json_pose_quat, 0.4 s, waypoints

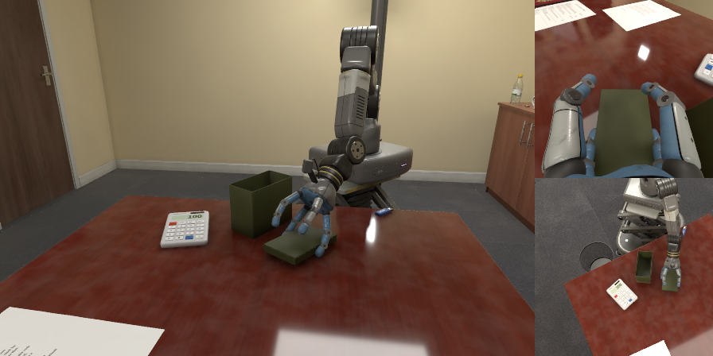R 282 -486 49, 17 -80 -57, -78 24 -57, 108, tips 0 -57 127, 41 0 128, 0 64 124, -63 0 124. Camera 789 -906 390, -78 54 -32, 58 82 -1
{"arm": {"position": [0.282, -0.486, 0.049], "rotation": [0.133, 0.429, -0.777, 0.442], "gripper": 0.108, "thumb": [0.000, -0.057, 0.127], "index": [0.041, 0.000, 0.128], "middle": [0.000, 0.064, 0.124], "ring": [-0.063, 0.000, 0.124]}}

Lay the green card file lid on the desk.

{"arm": {"position": [0.282, -0.486, 0.051], "rotation": [0.133, 0.429, -0.776, 0.442], "gripper": 0.115, "thumb": [0.000, -0.067, 0.123], "index": [0.066, 0.000, 0.123], "middle": [0.000, 0.066, 0.123], "ring": [-0.067, 0.000, 0.123]}}
